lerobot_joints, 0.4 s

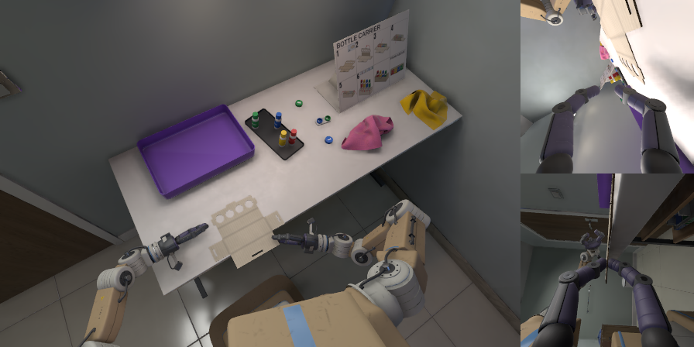R joints 37 59 -120 105 61 23 -135, 315 -190 1, 63 77 1, 3 -1 -100, 0, tips 0 -7 146, 0 7 147. L joints 60 23 -72 60 -34 49 10, 469 6 67, -2 -100 -9, 46 7 -89, 22, tips 0 20 146, 0 -19 146. Torso joints 421. Base. Camera 164 1 963, 37 -27 -89, -55 -83 2
{"right_j1.pos": 36.9, "right_j2.pos": 59.4, "right_j3.pos": -120.2, "right_j4.pos": 105.1, "right_j5.pos": 61.0, "right_j6.pos": 22.9, "right_j7.pos": -135.2, "right_grip.pos": 0, "right_thumb_x.pos": 0.0, "right_thumb_y.pos": -7.2, "right_thumb_z.pos": 146.1, "right_index_x.pos": 0.0, "right_index_y.pos": 7.0, "right_index_z.pos": 146.8, "left_j1.pos": 60.0, "left_j2.pos": 23.4, "left_j3.pos": -72.4, "left_j4.pos": 59.5, "left_j5.pos": -33.7, "left_j6.pos": 48.6, "left_j7.pos": 10.3, "left_grip.pos": 17, "left_thumb_x.pos": 0.0, "left_thumb_y.pos": 19.5, "left_thumb_z.pos": 146.0, "left_index_x.pos": 0.0, "left_index_y.pos": -18.8, "left_index_z.pos": 146.3, "t1.pos": 420.6, "forward.pos": 0.0, "left.pos": 0.0, "turn_left.pos": 0.0}

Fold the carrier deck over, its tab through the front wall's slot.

{"right_j1.pos": 28.5, "right_j2.pos": 51.0, "right_j3.pos": -113.3, "right_j4.pos": 88.8, "right_j5.pos": 71.4, "right_j6.pos": 33.0, "right_j7.pos": -138.2, "right_grip.pos": 0, "right_thumb_x.pos": 0.0, "right_thumb_y.pos": 22.2, "right_thumb_z.pos": 125.7, "right_index_x.pos": 0.0, "right_index_y.pos": -34.5, "right_index_z.pos": 114.3, "left_j1.pos": 60.0, "left_j2.pos": 23.4, "left_j3.pos": -72.4, "left_j4.pos": 59.6, "left_j5.pos": -33.7, "left_j6.pos": 48.6, "left_j7.pos": 10.3, "left_grip.pos": 18, "left_thumb_x.pos": 0.0, "left_thumb_y.pos": 20.0, "left_thumb_z.pos": 146.3, "left_index_x.pos": 0.0, "left_index_y.pos": -19.1, "left_index_z.pos": 146.4, "t1.pos": 420.6, "forward.pos": 0.1, "left.pos": 0.0, "turn_left.pos": 0.0}
